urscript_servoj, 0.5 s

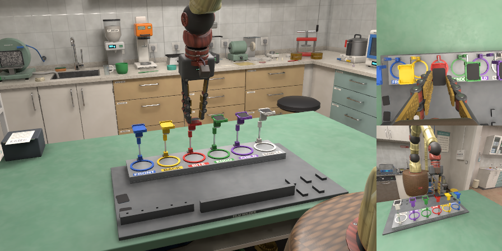R joints 2 23 23 87 -4 35 12, 702 -38 191, 20 -5 -98, -20 -98 0, 30. Torso joints 357. Base. Camera -114 394 483, 84 -42 -34, -46 -89 -3
servoj([0.0425, 0.4076, 0.3978, 1.5188, -0.0663, 0.6051, 0.2126])
rq_move(197)
set_torso([0.357])
set_base([0.000, 0.000, 0.0000])

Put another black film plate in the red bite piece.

servoj([0.0437, 0.4258, 0.3964, 1.5022, -0.0656, 0.6042, 0.2107])
rq_move(204)
